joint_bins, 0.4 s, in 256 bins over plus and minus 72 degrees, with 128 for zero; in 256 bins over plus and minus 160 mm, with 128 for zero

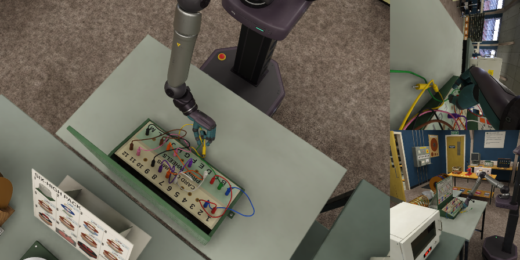R joints 10 64 9 92 -102 -51 -29, 585 150 896, 62 38 -68, -50 87 3, 7, tips 15 31 124, 15 62 125, 6 44 75, -10 40 66, -21 39 60. Torso joints 789. Base. Camera 914 364 2192, -25 -20 -95, -60 80 -1

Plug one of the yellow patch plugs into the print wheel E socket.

128 135 130 124 127 130 125 19 128 128 128 128 128 128 128 128 128 128 128 128 128 128 128 128 128 128 128
